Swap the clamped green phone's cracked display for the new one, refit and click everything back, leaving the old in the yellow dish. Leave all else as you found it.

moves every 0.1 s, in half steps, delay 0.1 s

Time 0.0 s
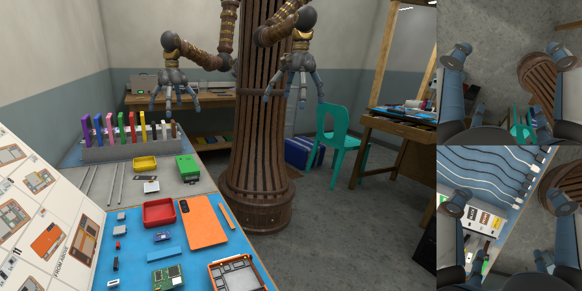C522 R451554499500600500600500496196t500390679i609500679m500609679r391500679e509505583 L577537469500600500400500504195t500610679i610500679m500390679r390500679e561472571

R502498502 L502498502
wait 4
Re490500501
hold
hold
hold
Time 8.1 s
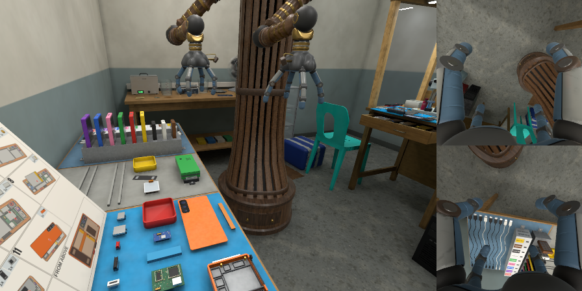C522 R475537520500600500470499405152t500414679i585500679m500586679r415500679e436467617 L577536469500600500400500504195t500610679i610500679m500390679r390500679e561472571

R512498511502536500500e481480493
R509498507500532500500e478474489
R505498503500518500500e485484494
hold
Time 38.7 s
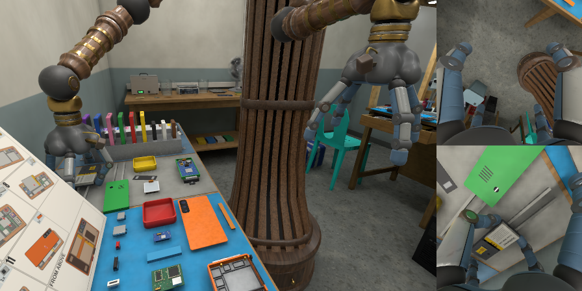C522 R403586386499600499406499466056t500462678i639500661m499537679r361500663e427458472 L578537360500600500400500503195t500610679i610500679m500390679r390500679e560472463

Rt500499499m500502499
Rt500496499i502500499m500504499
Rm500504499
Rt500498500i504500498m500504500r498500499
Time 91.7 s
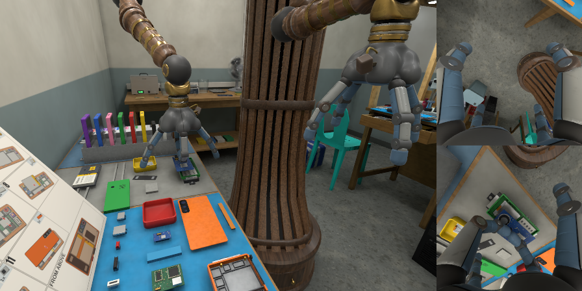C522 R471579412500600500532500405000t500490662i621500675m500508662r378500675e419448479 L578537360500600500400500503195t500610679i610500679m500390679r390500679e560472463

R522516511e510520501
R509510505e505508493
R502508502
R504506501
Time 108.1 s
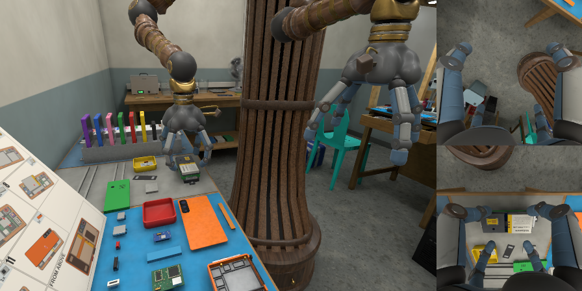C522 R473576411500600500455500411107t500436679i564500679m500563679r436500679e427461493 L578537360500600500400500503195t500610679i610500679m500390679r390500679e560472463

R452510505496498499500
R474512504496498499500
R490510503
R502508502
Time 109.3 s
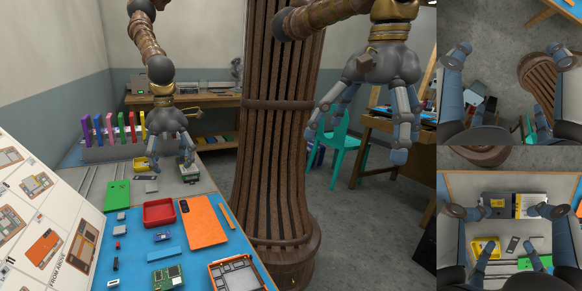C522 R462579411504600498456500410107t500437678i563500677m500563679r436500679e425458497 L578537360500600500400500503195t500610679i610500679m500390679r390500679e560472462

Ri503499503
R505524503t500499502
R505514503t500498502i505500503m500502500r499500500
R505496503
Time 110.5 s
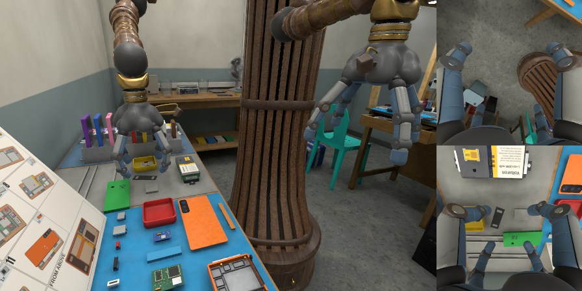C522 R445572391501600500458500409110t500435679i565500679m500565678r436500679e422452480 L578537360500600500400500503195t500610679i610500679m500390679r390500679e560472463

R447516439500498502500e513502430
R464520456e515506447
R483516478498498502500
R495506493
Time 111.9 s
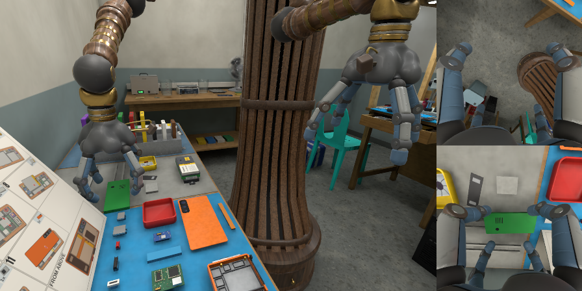C522 R432581376500600500460500409110t500435679i565500679m500565678r436500679e426455465 L578537360500600500400500503195t500610679i610500679m500390679r390500679e560472463

R502518502
R502504502
hold
hold
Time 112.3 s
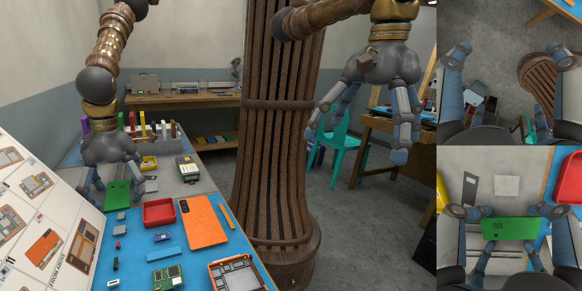C522 R432586376500600500459500409110t500435679i565500679m500565678r436500679e428458464 L578537360500600500400500503195t500610679i610500679m500390679r390500679e560472463

Rt500506499i495500500m500495500r506500500
Rt500512500i489500500m500489500r511500500
Rt500512500i488500500m500488500r512500500
Rt500512500i488500500m500488500r512500500
Rt500508500i488500500m500488500
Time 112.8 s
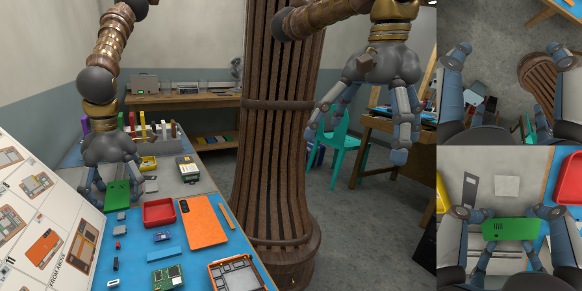C522 R432586376500600500459500409092t500446679i557500679m500557679r444500679e428458464 L578537360500600500400500503195t500610679i610500679m500390679r390500679e560472463

Rt500502499i498500499m500498499r503499499
Rt500505498i493501498m501493498r509499497
Rt500510496i488501496m501488496r515498495
Rt500511497i486501496m501486496r516498496
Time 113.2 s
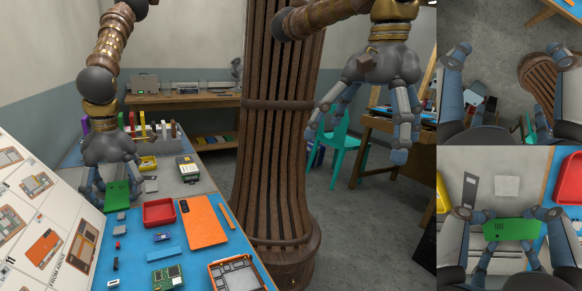C522 R432586376500600500459500409086t500448679i553499679m499554679r446501679e428458464 L578537360500600500400500503195t500610679i610500679m500390679r390500679e560472463

Ri487502496r515497496
Ri489504497m503488497r514495496
Rm504489497r514494496
R502496502i490505497r514493496
R502494502
R502490502
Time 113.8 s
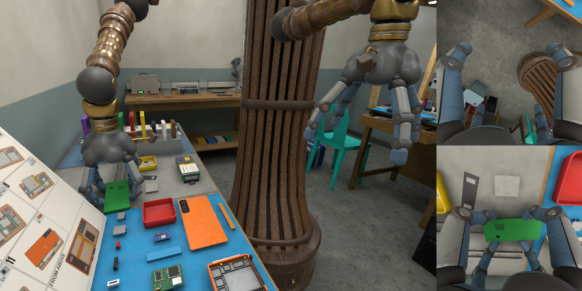C522 R432586376500600500459500409081t500450678i550498678m498551678r448503678e428458464 L578537360500600500400500503195t500610679i610500679m500390679r390500679e560472463

R502486502i490506497m505489497r514492496
R503476504
R505460505e485480506
R519456518i490507497m506489497r514491496e480478519
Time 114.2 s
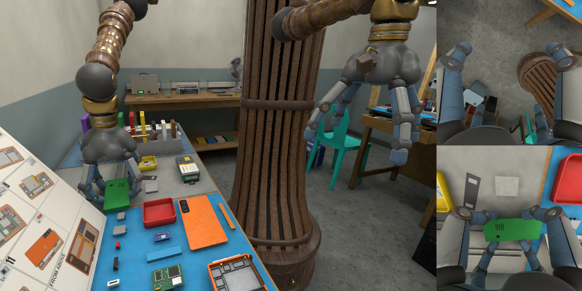C522 R432583376500600500459500409081t500450678i550498678m498551678r448503678e427456465 L578537360500600500400500503195t500610679i610500679m500390679r390500679e560472463

R544462538498502500500e483488539
R564476558498502498500e489498554
R574488567e495506555
R578498568500502498500i490507497m507489497r514490496e503512550
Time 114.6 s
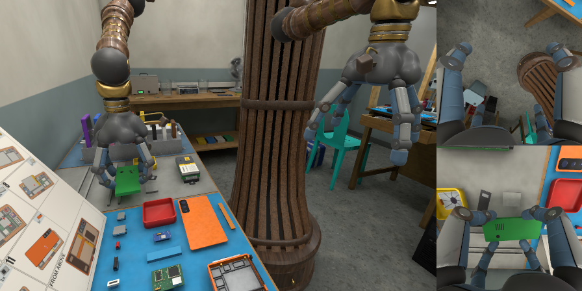C522 R440575383500600499458499409082t500450678i550499678m498551678r448502678e423453474 L578537360500600500400500503195t500610679i610500679m500390679r390500679e560472463

R578500568498502498500e505514550
R576500566
R578500568i490501497m501490497r514491496
R576500566500502498500i491501498m501492498r514490496
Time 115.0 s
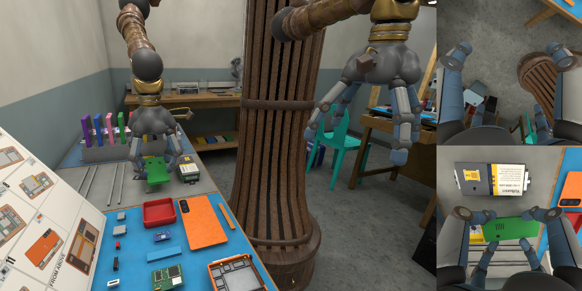C522 R457575398500600497457498410080t500450679i549500677m499549677r448502678e423456486 L578537360500600500400500502195t500610679i610500679m500390679r390500679e560472463

R573502563498502498500
R560504552e505506524
R544506538e491488495
R525506523500500498500i494504498m503493498e488482484
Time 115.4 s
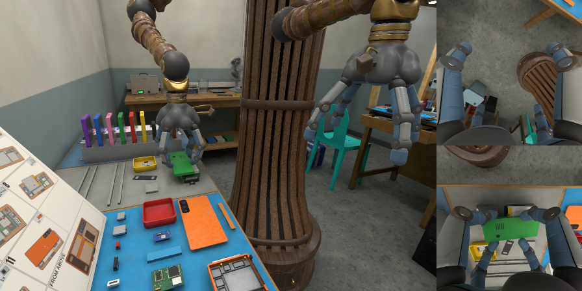C522 R472576411501600496456496410079t500450679i547498677m497548677r448502678e426459495 L578537360500600500400500503195t500610679i610500679m500390679r390500679e560472463

Re492488489
hold
R503500504
hold
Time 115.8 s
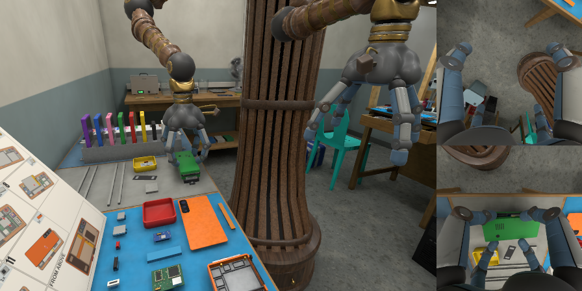C522 R475577413502600495456496410079t500450679i546498677m496548677r447501679e424456494 L578537360500600500400500502195t500610679i610500679m500390679r390500679e560472462

hold
Rt499509497i495504499m505493498
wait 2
R501500504498508502500
R501502506497514505500e500502500
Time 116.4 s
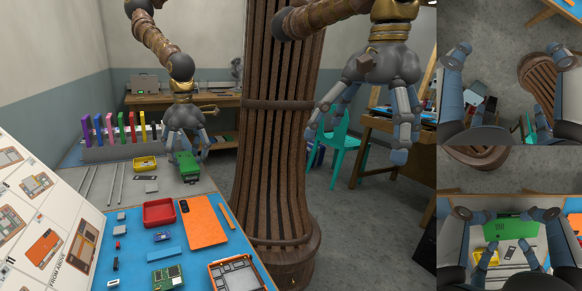C522 R475577414502600495456496410079t500450678i546498677m497548677r447501679e424456494 L578537360500600500400500503195t500610679i610500679m500390679r390500679e560472463

R501506506499510504500t499509497i494506498m505493498e492492483
R501508504e491490475
R498508502e496496482
R498510500e500502488
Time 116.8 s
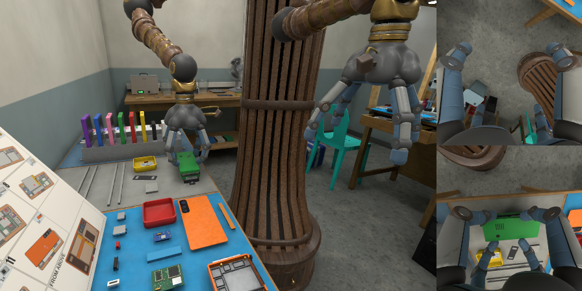C522 R475577414501600493450494413079t500450678i547497676m497548677r447501679e423455493 L578537360500600500400500503195t500610679i610500679m500390679r390500679e560472463

R500510502e503504490
R500508502t499509498i494508500
R500508502
hold
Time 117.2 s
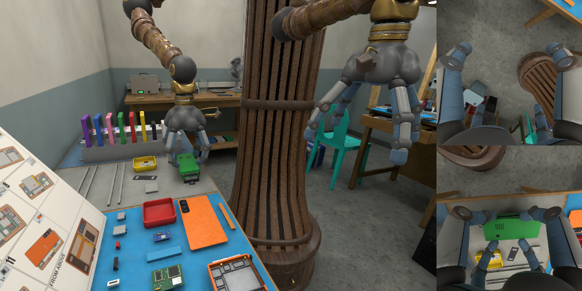C522 R475578414501600492450494413079t500450678i547497676m497548677r447501679e423455493 L578537360500600500400500503195t500610679i610500679m500390679r390500679e560472462

R498508502
hold
hold
Rt499509497i493508498m506492498
hold
hold
hold
Rt499508498i493509499m507492499
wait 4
Rt499508498i493510499
hold
hold
hold
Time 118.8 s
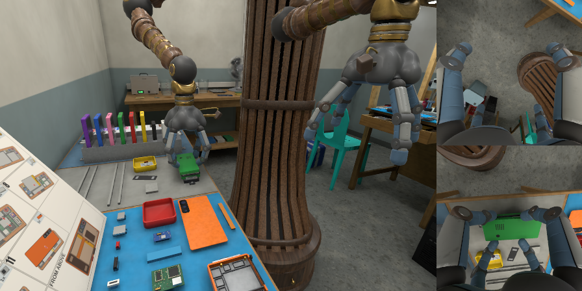C522 R475579414501600492450494413079t500450678i548498677m497548677r447501679e423455493 L578537360500600500400500503195t500610679i610500679m500390679r390500679e560472462

hold
hold
hold
hold
hold
Rt499508498m508492498
hold
hold
hold
hold
hold
hold
hold
Rt499508498m509492498
hold
hold
hold
hold
hold
hold
hold
hold
hold
hold
Rt499508498m510492498
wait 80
R500502502502500502500
R500498502
R502496502501496504500
R503496504499494508500
R503496506499494510500
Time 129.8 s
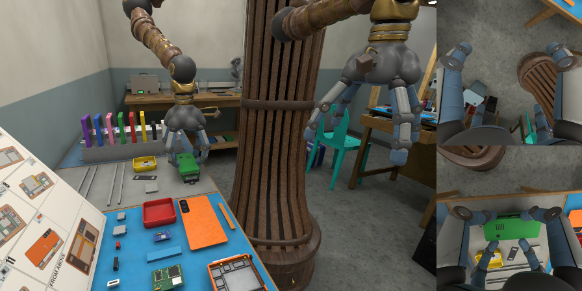C522 R475578414501600492451493413079t500450678i548499677m498548677r447502679e423455493 L578537360500600500400500503195t500610679i610500679m500390679r390500679e560472462

R505496505499494508500
R505498503499496506500
hold
hold
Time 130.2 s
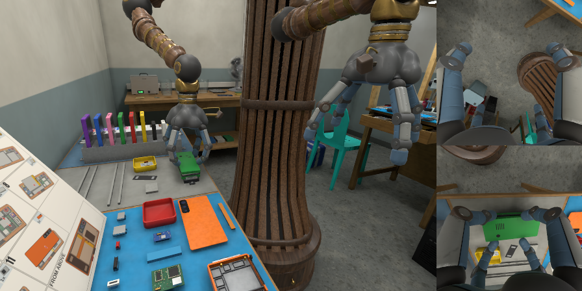C522 R475577415496599490455490411080t500450678i549499678m499549677r448502678e423455493 L578537360500600500400500503195t500610679i610500679m500390679r390500679e560472462

Rt499508498i490509497
hold
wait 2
R500500502498500498500
R498504502495500495500
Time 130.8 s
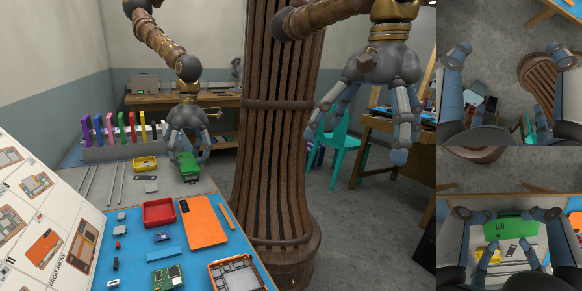C522 R475577415496599490455490411080t500449678i549499678m499549677r448502678e423455493 L578537360500600500400500503195t500610679i610500679m500390679r390500679e560472463

R499504504495500493500
R501504504495500493500
R501504504495500495500
R501502504495500495500
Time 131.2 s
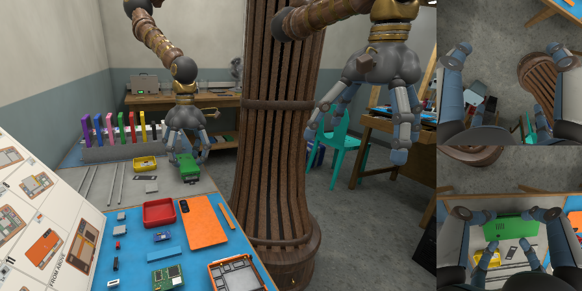C522 R475579415501599487455489412080t500449678i549499678m499549677r448502678e423454496 L578537360500600500400500503195t500610679i610500679m500390679r390500679e560472463

hold
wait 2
Rt500504499i495504498m504496499r507496498
Rt500501500i499500500m499500500r501500500
Rt500499500i501500500m500501500r499500500
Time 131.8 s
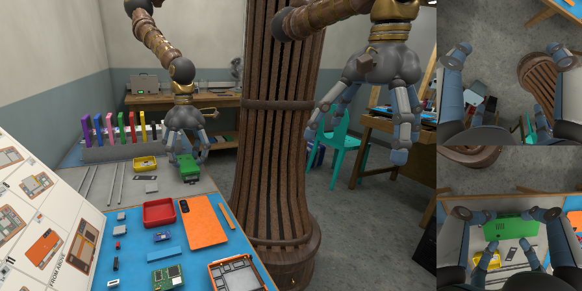C522 R475579415503599485454488412080t500449678i549499678m499549677r448502678e423454498 L578537360500600500400500503195t500610679i610500679m500390679r390500679e560472462

Rt500498500i502500500m500502500r498499500
Rt500497500i503500500m500503500r498498500
Rt500497500i504500500m500504500r497499500
Rt500491500i510501501m501510501r491498500
Rt500490500i512501501m501511501r489498500
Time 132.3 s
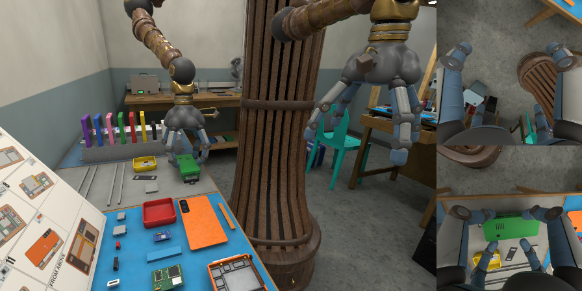C522 R475579415503599485454488412086t500446679i551499678m499552677r444502679e423454498 L578537360500600500400500503195t500610679i610500679m500390679r390500679e560472463

Rm501509501r493498500
Rr498499500
Rm500503500
hold
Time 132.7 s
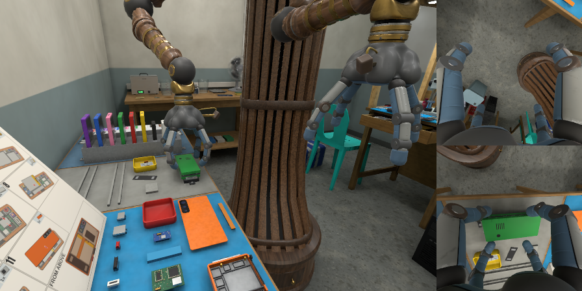C522 R475579415503599485454488412107t500436679i563500679m500562678r436500679e423454498 L578537360500600500400500503195t500610679i610500679m500390679r390500679e560472463

Ri501500500
hold
R502496502
R502490502
R500478500
R496464499
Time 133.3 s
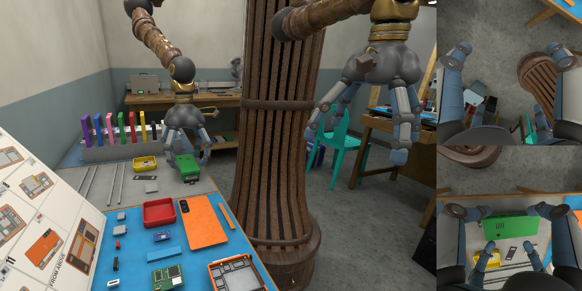C522 R475578415503599485454488412108t500436679i563500679m500564678r436500679e423454498 L578537360500600500400500503195t500610679i610500679m500390679r390500679e560472463

R476468487504500501500
R452484470512498502500
R449504465519498504500
R470520476519498504500e495490420
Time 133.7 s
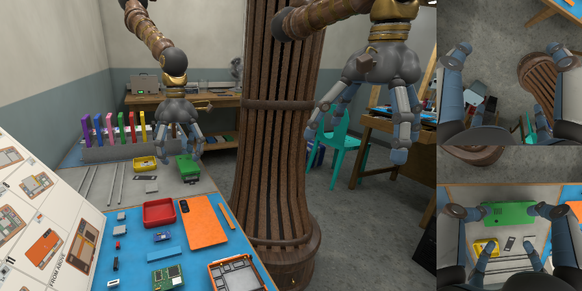C522 R467573411501600491455493411108t500436679i564500679m500564678r436500679e419449494 L578536360500600500400500503195t500610679i610500679m500390679r390500679e560472462

R493524491514498502500e502502441
R500516500
R503508504
R501510506
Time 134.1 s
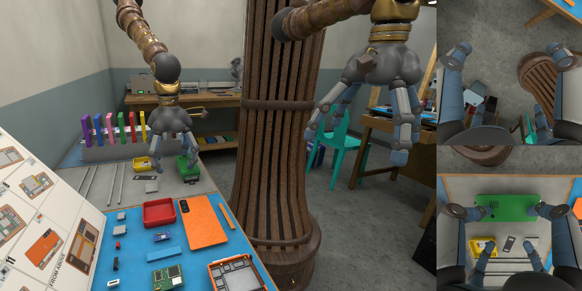C522 R465577409501600500456500410108t500436679i563500678m500564678r436500679e419448482 L578537360500600500400500503195t500610679i610500679m500390679r390500679e560472463

R501514504
R501518504t500499501
R501522504i502499501
R501524504i502498502
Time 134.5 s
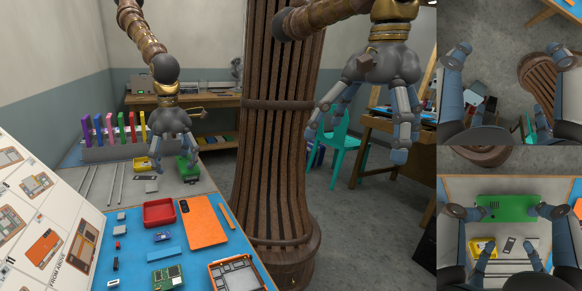C522 R465578409502600500456501410107t500437678i563501678m500564678r436500679e419448482 L578537360500600500400500502195t500610679i610500679m500390679r390500679e560472463

R501526504
hold
R501526504497500508500t500498502i502498503
Ri503497503
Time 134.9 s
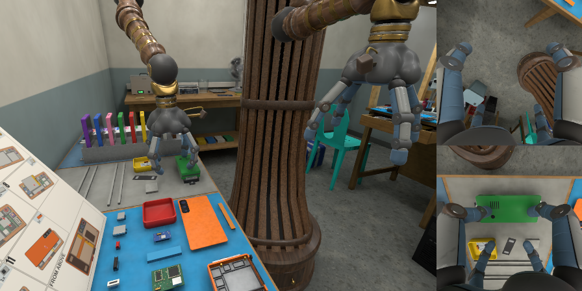C522 R465578409504600501456503410107t500437678i563501677m500564678r436500679e419448481 L578537360500600500400500503195t500610679i610500679m500390679r390500679e560472462

hold
R501516506t500492501i510497503m500506500r494500500
R501498506t500488501i514497503m500508500r492500500
R514472510t500486500i516497502
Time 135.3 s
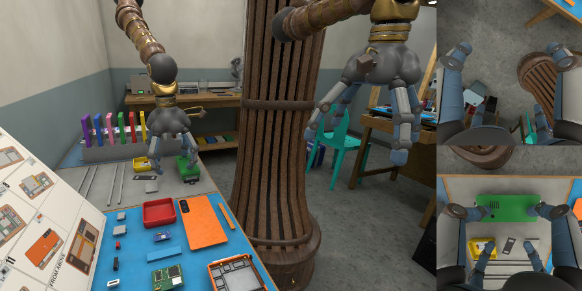C522 R465578408504600501456503410113t500434679i563500679m500566678r434500679e419448481 L578537360500600500400500502195t500610679i610500679m500390679r390500679e560472462

R534442515t500494500i515498501
R558432522t500501499i502501499
R581448529t500504499i496502498e502500498
R595466533i494502498
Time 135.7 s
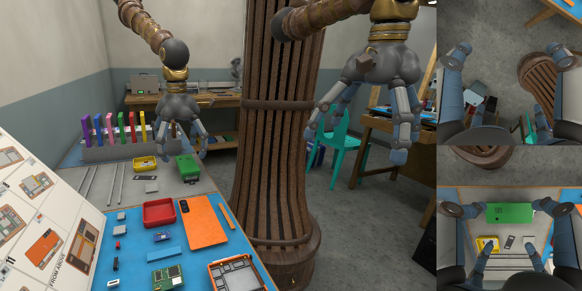C522 R473567412501600500456500410126t500426679i577498680m500571678r429500679e417446484 L578536360500600500400500503195t500610679i610500679m500390679r390500679e560472463

R595474531t500502500i496501499
R580478527
R560482522
R536488515
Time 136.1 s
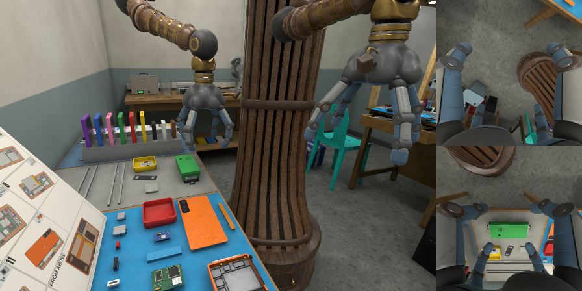C522 R491561418500600500456499410124t500428679i572500679m500571678r429500679e420451483 L578537360500600500400500502195t500610679i610500679m500390679r390500679e560472463

hold
hold
hold
R502500502
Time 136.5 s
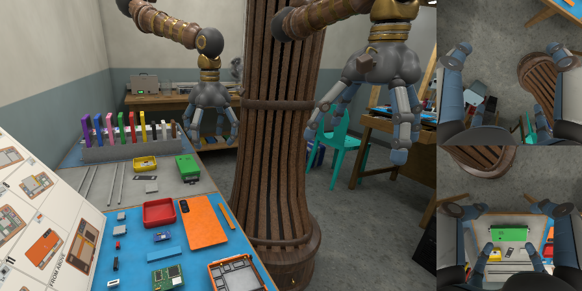C522 R494560419500600500456500410123t500429679i572500679m500571678r429500679e421452483 L578536360500600500400500503195t500610679i610500679m500390679r390500679e560472463

hold
hold
hold
hold
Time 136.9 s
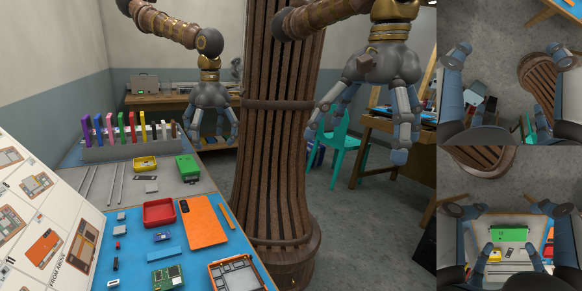C522 R494561419500600500456500410123t500429679i572500679m500571678r429500679e421452483 L578537360500600500400500503195t500610679i610500679m500390679r390500679e560472463

hold
hold
hold
hold
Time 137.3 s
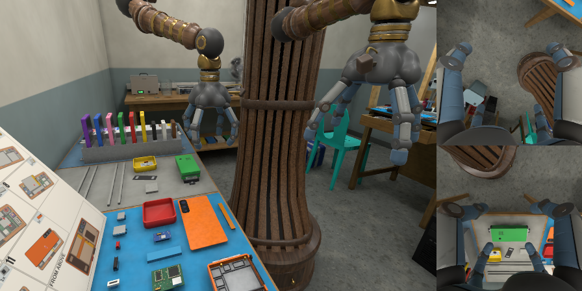C522 R494561419500600500456500410123t500429679i572500679m500571678r429500679e421452483 L578537360500600500400500503195t500610679i610500679m500390679r390500679e560472463

done
